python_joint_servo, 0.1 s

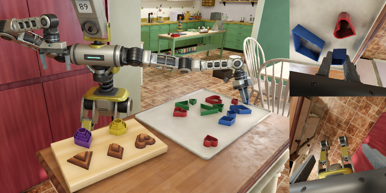R joints 127 36 -90 111 -54 99 -102, 325 -106 252, 0 0 -100, 0 -100 0, 110. L joints 126 112 -88 37 68 -78 147, 78 854 48, 31 31 -90, -72 70 0, 27. Torso joints 401. Base. Camera 1267 469 546, -91 -14 -40, -16 99 1
right.servo_j([2.215, 0.626, -1.572, 1.946, -0.942, 1.719, -1.773])
right.gripper.move(0.110)
left.servo_j([2.196, 1.960, -1.539, 0.647, 1.181, -1.353, 2.563])
left.gripper.move(0.027)
torso.move(0.401)
base.move(0.000, 0.000, 0.000)

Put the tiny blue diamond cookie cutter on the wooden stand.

left.servo_j([2.157, 1.955, -1.467, 0.691, 1.195, -1.429, 2.496])
left.gripper.move(0.023)
